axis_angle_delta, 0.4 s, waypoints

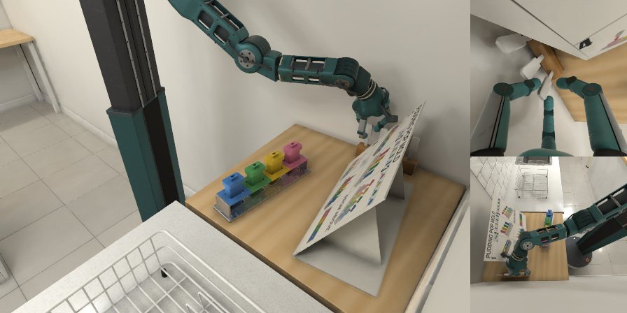R 702 26 1023, 12 32 -94, -98 -12 -17, 31, tips 0 -24 152, 21 12 152, -21 12 153. Base. Camera 599 -906 1549, -28 76 -59, 95 32 -5

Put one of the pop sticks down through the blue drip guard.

position: 0.0 0.0 0.0; gripper: 2.1; thumb: 0.0 0.5 0.0; index: -0.4 -0.2 0.0; middle: 0.5 -0.3 0.0
base: 0.0 0.0 0.0
